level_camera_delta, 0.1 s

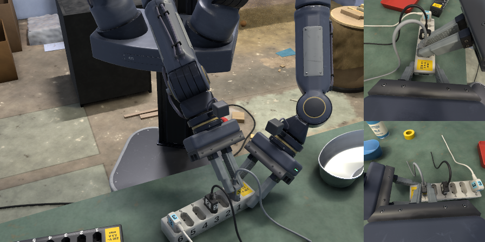R 103 569 530, 39 68 -62, -84 0 -54, 13. L 129 611 547, -63 67 -40, -54 0 84, 50. Camera 633, 0 61 79, 100 0 0

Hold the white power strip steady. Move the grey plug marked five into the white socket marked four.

R501487500500500500487 L500510501501500499490
